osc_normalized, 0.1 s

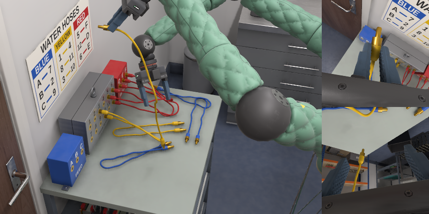R 776 8 197, -36 48 -80, -70 -70 -11, 88. L 866 208 610, 61 19 -77, 30 -95 0, 14. Base. Camera 501 1300 1238, 15 -76 -63, -98 -20 1

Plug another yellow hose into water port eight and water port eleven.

[0.052, 0.138, -0.053, 0.037, 0.059, -0.083, -0.61, 0.002, 0.002, -0.114, 0.000, 0.000, 0.000, 1.00, 0.000, 0.000, 0.000]
